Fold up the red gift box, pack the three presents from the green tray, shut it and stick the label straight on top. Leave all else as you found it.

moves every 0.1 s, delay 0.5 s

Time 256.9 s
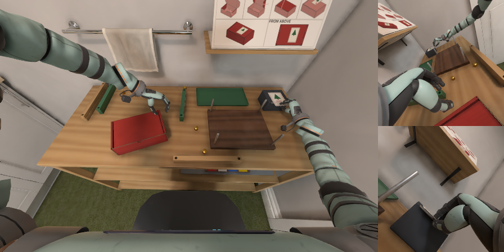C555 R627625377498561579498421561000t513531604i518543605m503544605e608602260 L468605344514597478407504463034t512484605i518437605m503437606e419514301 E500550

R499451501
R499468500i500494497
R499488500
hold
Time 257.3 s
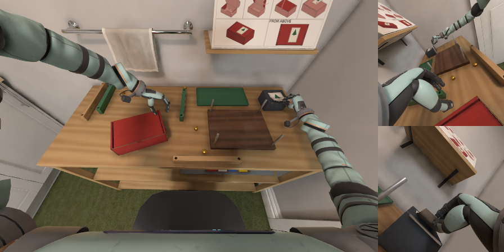C555 R628616377498562579498421562000t513533603i517541605m503543605e614597258 L468606344514596478407504463034t512484605i518437605m503437606e418513300 E500550

R499498499
R499495495
R500484480
R500473464
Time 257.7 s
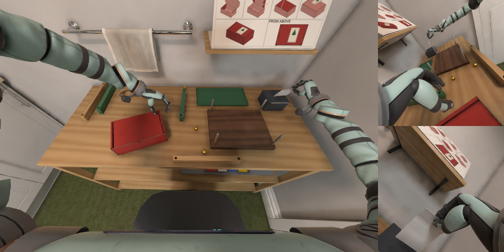C555 R628599379498562578499422562000t513532603i517540605m503543605e623584258 L468605344514597478407504463034t512484605i518437605m503437606e418514301 E500550

R496470457
R490472458501499500500
R477480466502498500500
R463489474502498500500
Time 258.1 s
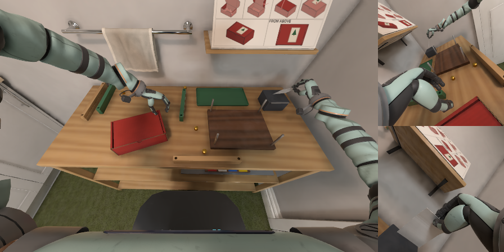C555 R628598378497562579499421562000t513532603i518540605m503543605e624584257 L468605344514597478407504463034t512484605i518437605m503437606e418513300 E500550

R455494479503497500500t500506499m501497499e499505484
R451496480504497500500
R449497480504497500500
R449497480503497501500
